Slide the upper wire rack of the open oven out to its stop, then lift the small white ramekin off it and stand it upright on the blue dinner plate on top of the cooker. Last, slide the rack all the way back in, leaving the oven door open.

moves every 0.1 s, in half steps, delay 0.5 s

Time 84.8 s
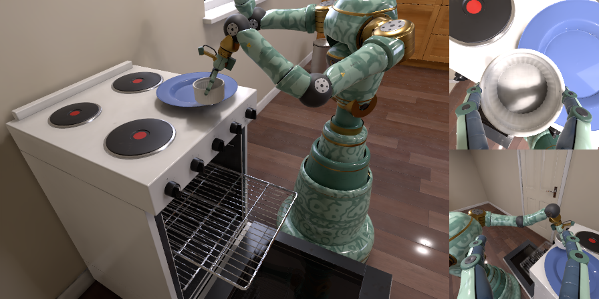C536 R513522512531522407405501469083t500450596i500549597e528568559 L481585447451587504508500600082t500545596i500453596e550582427

L490500536
L496498517
hold
hold
hold
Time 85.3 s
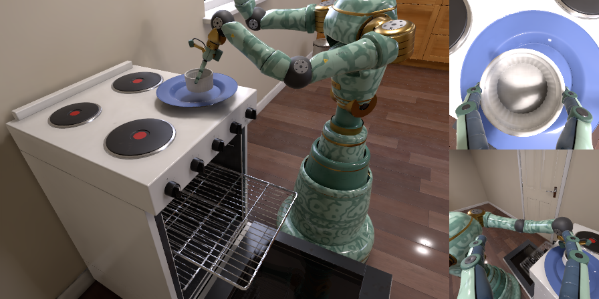C536 R513522512531521407405501469083t500450596i500549597e528568559 L473587470452587504508500600082t500545596i500453596e545576443

L504498499
hold
L506498497
hold
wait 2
L502514496
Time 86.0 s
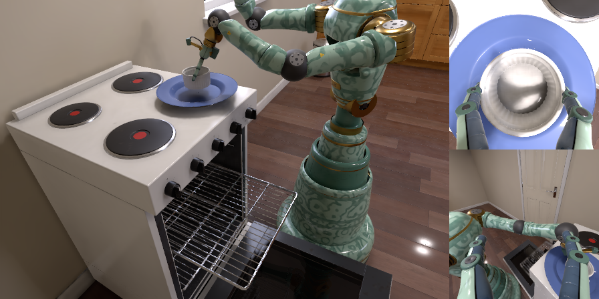C536 R513522512531522407405501469083t500450596i500549597e528568559 L471588474452587504508500600082t500545596i500453596e544575445

L500528497
L502528496
L503520497
L503514497
L503510497t500475502i500540501
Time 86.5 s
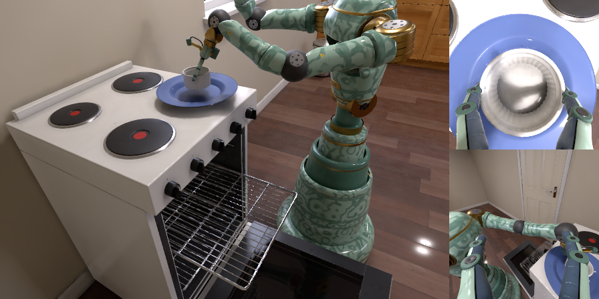C536 R513522512531522407405501469083t500450596i500549597e528568559 L471589474451587504508500600082t500545596i500453596e544576445

L504504499t500492502i500513504
Lt500501500i500499500
Lt500503500i500497500
Lt500504500i500496499
Lt500512494i500490494
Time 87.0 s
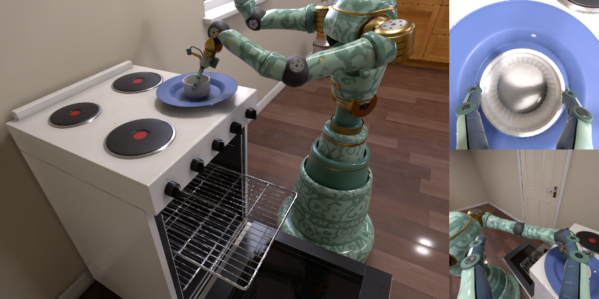C536 R513522512531522407405501469083t500450596i500549597e528568559 L471595473451587504508500600082t500545596i500452596e545579445

Lt500512493i500491494
Lt500508495i500494496
Lt500502499i500499499
Lt500499501i500502501
Lt500498501
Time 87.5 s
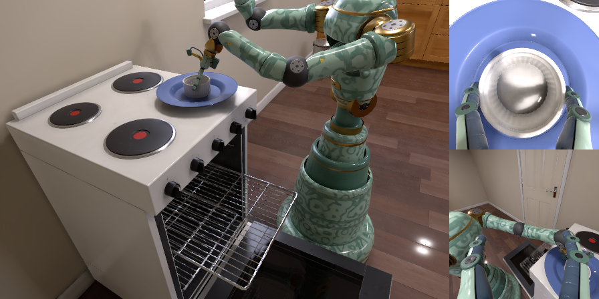C536 R513522512531522407405501469083t500450596i500549597e528568559 L471596473452587504508500600083t500553595i500445594e545579445

hold
hold
hold
L509476498
L516454494
L528444480
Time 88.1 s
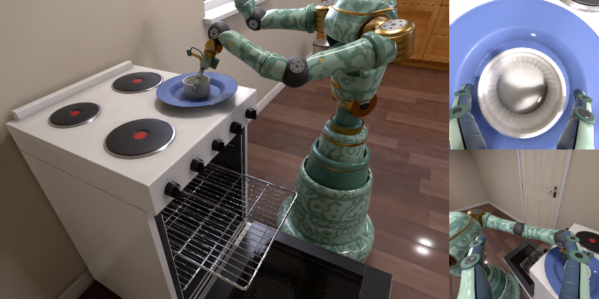C536 R513522512531522407405501469083t500450596i500549597e528568559 L471596473452587504508500600083t500559591i500442591e545579445

L542446463
L553460439
L561480421t500495503i500505503e522520426
L564496416t500489506i500511506
L565508420499500499500t500489505i500511505e541526420
L565524426t500490503i500511503e553518412
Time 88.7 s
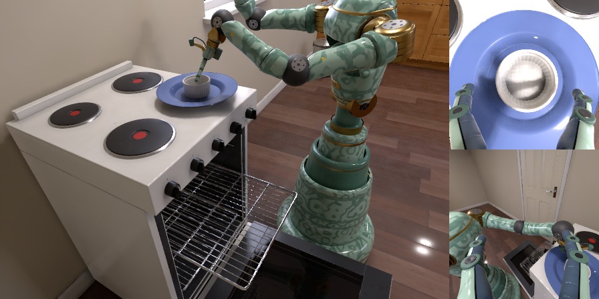C536 R513522512531521407405501469083t500450596i500549597e528568559 L476585469451587504508500600083t500558591i500442591e545577440

L566540430i500512501e563520414
L564554437501500499500t500496500i500513500e569534430
L561564445t500496500i500512500e572542446
L558570451t500491500i500512500
L555574453t500491500i500513500
